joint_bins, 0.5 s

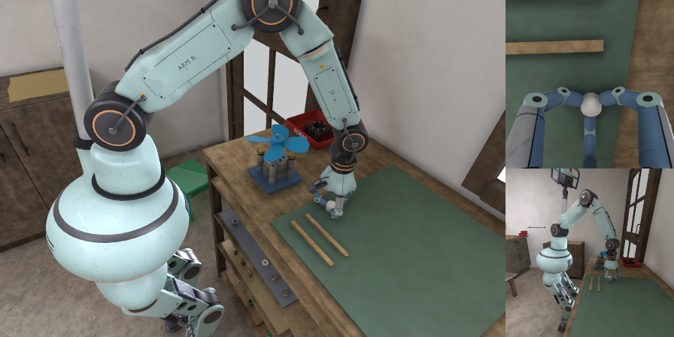R joints 28 42 102 7 30 -92, 425 -238 15, 0 0 -100, 53 85 0, 27, tips 0 -19 133, 20 11 133, -19 11 133. Torso joints 282. Base. Camera -101 -642 666, 42 65 -63, 85 -53 1

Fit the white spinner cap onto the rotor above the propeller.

128 125 129 128 130 128 16 128 139 116 110 118 108 145 118 109 128 128 128 128
